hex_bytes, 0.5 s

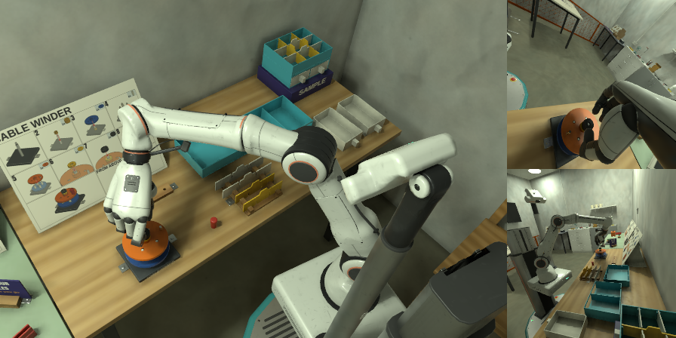R -207 1012 624, -1 100 -3, -9 -3 -100, 22, tips 24 37 154, 24 99 156, 8 62 105, -14 57 94, -30 56 85. Base. Camera 1913, 6 77 64, 100 -7 0

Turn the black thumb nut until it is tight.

7CC83E8BE84083274FD888018068048017E77FC80D7FA800800800800800800800800800800
